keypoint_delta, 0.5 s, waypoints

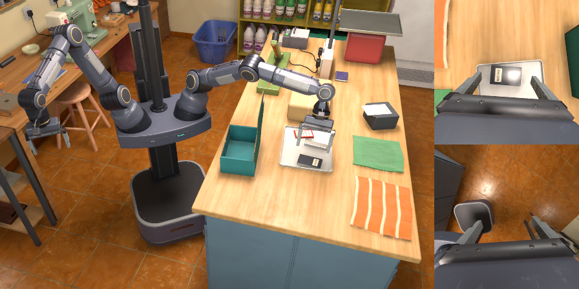R -653 932 1080, 0 100 0, -95 0 -33, 110. L 372 998 1142, -16 90 -39, -92 0 38, 110. Base. Camera 1938, -1 65 76, 100 2 0

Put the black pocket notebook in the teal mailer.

R500500500500500500500500500 L495568490 B500500500
